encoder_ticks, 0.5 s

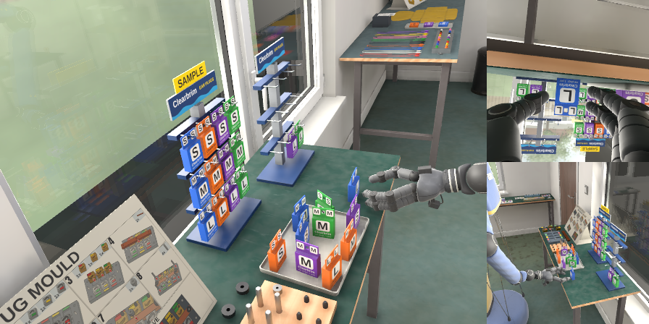R joints 31 60 -107 96 60 -12 -31, 631 -396 40, 94 23 -26, -25 97 -3, 67, tips 0 -46 177, 15 44 178, -15 44 178. Torso joints 917. Base. Camera 324 494 692, 57 -65 -50, -80 -59 -13
2406,2731,829,3143,2735,1910,1690,67,0,-46,177,15,44,178,-15,44,178,917,0,0,2048

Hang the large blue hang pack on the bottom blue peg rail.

2372,2695,847,3108,2803,1901,1698,68,0,-46,176,15,45,178,-15,45,178,917,0,0,2048
